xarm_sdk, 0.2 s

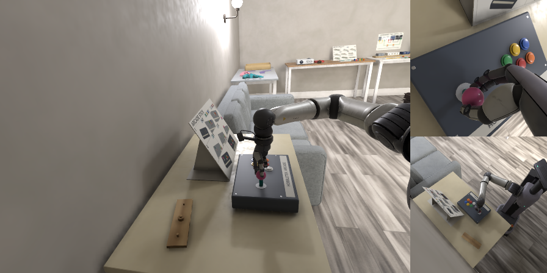R 380 -336 106, -1 54 -84, 2 -84 -54, 26, tips 14 18 105, 20 56 105, 4 58 105, -8 35 48. Base. Camera 542 379 553, 3 -93 -37, -100 0 -9
arm.set_servo_cartesian([380.1, -336.3, 106.4, -147.1, -0.3, 1.0])
arm.set_gripper_position(275)
arm.move_thumb(13.5, 18.3, 104.6)
arm.move_index(20.3, 56.2, 105.2)
arm.move_middle(4.5, 57.7, 105.0)
arm.move_ring(-8.1, 34.9, 47.9)
base.move(0.0, 0.0, 0.0)

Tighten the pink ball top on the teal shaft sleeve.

arm.set_servo_cartesian([377.8, -336.1, 106.7, -147.0, -0.2, -37.0])
arm.set_gripper_position(119)
arm.move_thumb(16.0, 47.0, 94.5)
arm.move_index(18.1, 42.1, 100.5)
arm.move_middle(4.3, 44.0, 99.9)
arm.move_ring(-8.0, 34.8, 48.0)
base.move(-0.1, 0.2, 0.0)
